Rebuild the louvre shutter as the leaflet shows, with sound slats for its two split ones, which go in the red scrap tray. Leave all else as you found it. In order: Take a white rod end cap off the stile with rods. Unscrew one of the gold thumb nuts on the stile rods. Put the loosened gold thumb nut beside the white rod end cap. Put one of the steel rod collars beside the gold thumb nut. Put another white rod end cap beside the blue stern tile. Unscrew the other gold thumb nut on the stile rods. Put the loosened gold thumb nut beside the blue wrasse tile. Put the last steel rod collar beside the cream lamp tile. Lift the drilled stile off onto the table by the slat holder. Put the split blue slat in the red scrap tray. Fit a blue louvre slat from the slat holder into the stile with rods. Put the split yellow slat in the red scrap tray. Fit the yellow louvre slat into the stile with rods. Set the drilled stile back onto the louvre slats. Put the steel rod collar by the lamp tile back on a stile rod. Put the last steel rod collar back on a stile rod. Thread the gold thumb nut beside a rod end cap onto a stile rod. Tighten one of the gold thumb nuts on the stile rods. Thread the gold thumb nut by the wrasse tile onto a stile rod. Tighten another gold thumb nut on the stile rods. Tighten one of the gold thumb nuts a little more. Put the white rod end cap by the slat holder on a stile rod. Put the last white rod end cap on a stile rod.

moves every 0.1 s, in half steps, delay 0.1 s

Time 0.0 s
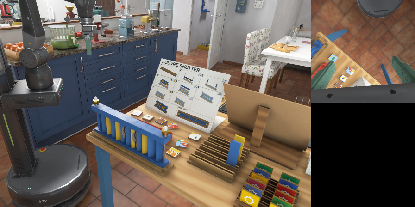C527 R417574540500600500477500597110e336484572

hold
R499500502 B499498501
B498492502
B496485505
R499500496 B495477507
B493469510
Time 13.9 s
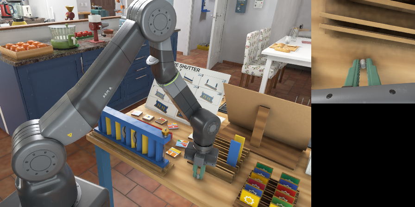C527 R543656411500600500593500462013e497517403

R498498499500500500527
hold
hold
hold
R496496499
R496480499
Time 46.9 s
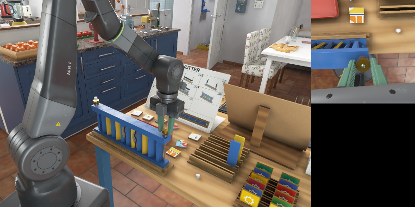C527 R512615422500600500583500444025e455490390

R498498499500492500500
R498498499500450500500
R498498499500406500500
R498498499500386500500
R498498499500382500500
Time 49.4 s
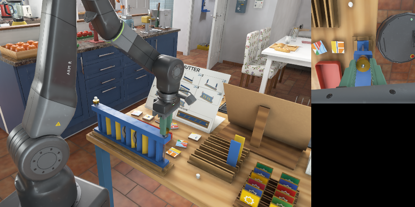C527 R511615422499600500480500402025e455490390

R498498499501382498500
R498498499501392498500
R499492498500434500500
R501488498500476500500
hold
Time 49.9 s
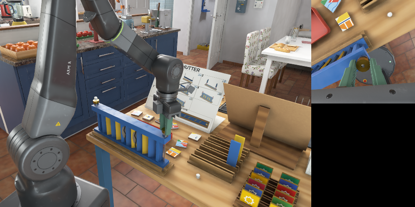C527 R512614421500600500551500414025e454490389

R498496499
hold
hold
R498482499
R500466500500502500500
R503456497500506500500
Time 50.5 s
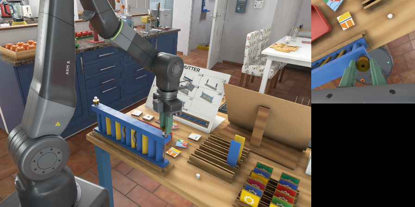C527 R512610422500600500552500414025e452489387

R509458490500512500500
R522474479500520500500
R536496466500528500500
R549526455500542500500
R557550451500556500500
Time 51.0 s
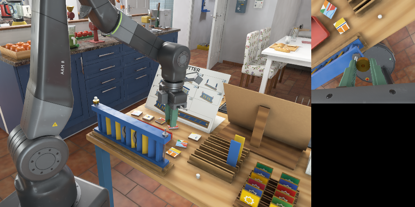C527 R518605416500600500534500406025e454489385

R556568453500568500500
R551578456498574499500
R544586460499576498500
R536592466499576498500
R528596472501572498500
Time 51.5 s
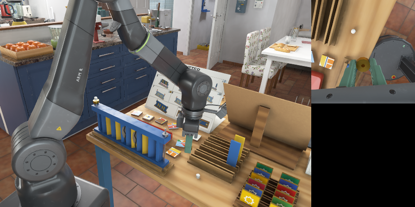C527 R532626404499600500468500405025e476498391

R522598479501566498500
R514596485498558499500
R509588490498546499500
R503568495501530498500
R501544498501514498500
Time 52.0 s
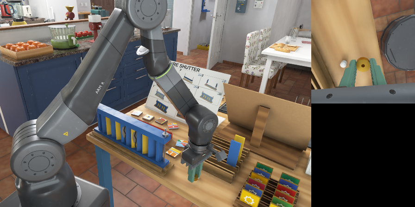C527 R538652399499600499424499435025e495512397

R499520498500506500500
R498506499
hold
hold
R496498499500498500515
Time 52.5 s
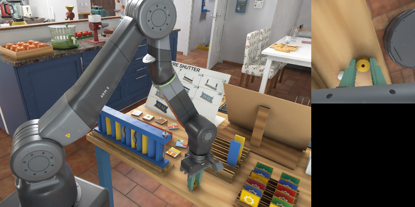C527 R538656399500600500421500439025e497514398

hold
hold
hold
hold
hold
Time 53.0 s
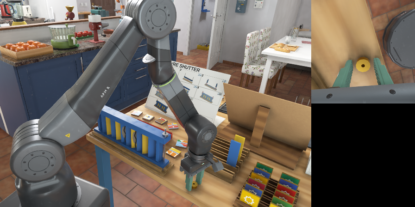C527 R538656399500600500421499438040e497514398

R498490499
R498472499
R498448501
R493428504500498500500
R485416510500494500500
R477410517500490500500
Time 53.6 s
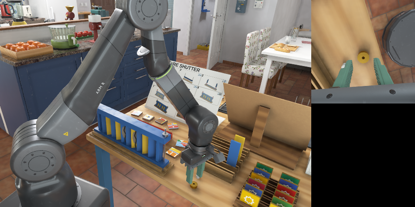C527 R537643400500600500422500437040e486505394

R469408523500486500500
R463410529500486500500
R457414536500486500500
R452418541500486500500
R447424544500486500500
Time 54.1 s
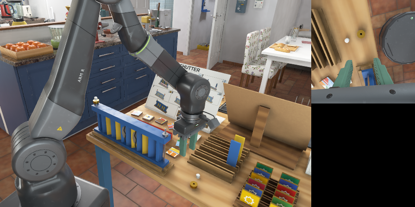C527 R528619408500600500431500428040e464492388

R442432546499486502500
R444450545501488502500
R452472541502492501500
R463496529500496500500
R476516518499496502500
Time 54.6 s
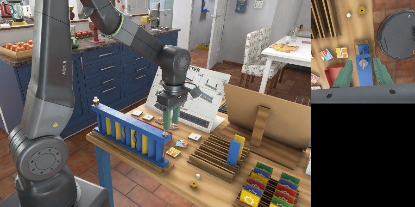C527 R514605420501600500439500421040e450488386

R489520509
R495510503
hold
hold
hold
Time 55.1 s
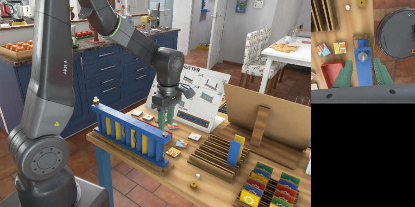C527 R511609422500600500440499420040e451489387

R500510500501500498496
R500522500
R498530499500500500500
R499532498
R501528498
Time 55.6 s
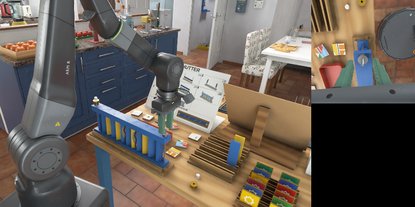C527 R512615422500600500440500420036e455490390

R498522499
R498512499
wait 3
R498498499500500500495
hold
hold
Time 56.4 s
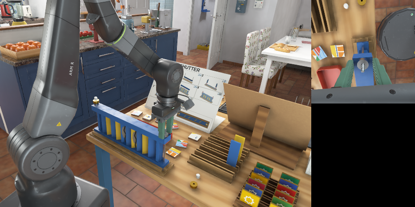C527 R512618422500600500440500420036e456491392

R498500499
hold
R498500499500500500495
hold
R498498499500500500495
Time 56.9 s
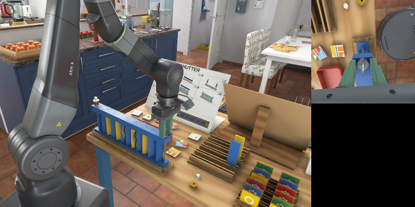C527 R511618422500600500440500420026e457491392

hold
R498500499500500500495
hold
hold
R500490500500500500505
R500476500
